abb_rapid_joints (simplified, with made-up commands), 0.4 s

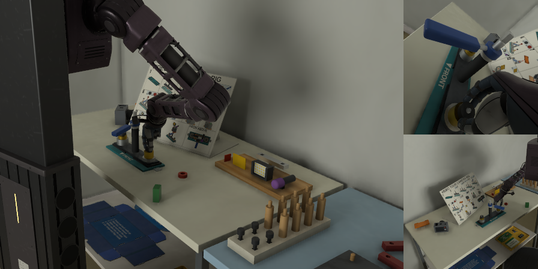R joints 32 39 -84 112 20 -45 29, 333 -9 66, -1 0 -100, 57 82 -1, 22, tips 11 22 104, 20 56 105, 5 57 105, -8 36 47, -18 35 43. Torso joints 764. Base. Camera -731 -972 636, 77 54 -34, 58 -81 3
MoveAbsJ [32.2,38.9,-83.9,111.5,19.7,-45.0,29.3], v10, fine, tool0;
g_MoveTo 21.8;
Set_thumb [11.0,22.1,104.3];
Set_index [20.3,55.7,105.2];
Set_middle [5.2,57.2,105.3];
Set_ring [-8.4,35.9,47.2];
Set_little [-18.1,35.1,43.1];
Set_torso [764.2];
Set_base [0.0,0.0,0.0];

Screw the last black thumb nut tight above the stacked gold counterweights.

MoveAbsJ [32.2,39.0,-83.9,111.6,19.7,-45.1,29.3], v10, fine, tool0;
g_MoveTo 45.7;
Set_thumb [11.9,9.8,104.2];
Set_index [20.4,68.5,105.3];
Set_middle [5.2,68.7,105.4];
Set_ring [-8.3,34.4,50.3];
Set_little [-18.1,33.6,45.6];
